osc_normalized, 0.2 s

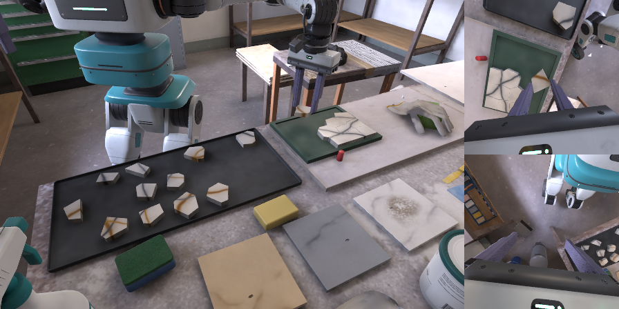R 321 -189 291, 0 0 -100, 0 100 0, 128. L 100 592 80, 1 -1 -100, -47 -88 0, 47. Camera 870 540 508, -75 -17 -64, -21 98 -2

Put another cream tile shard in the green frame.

[0.000, 0.000, 0.000, 0.000, 0.000, 0.000, -1.00, -0.197, 0.288, -0.021, 0.008, -0.009, -0.508, 0.34]
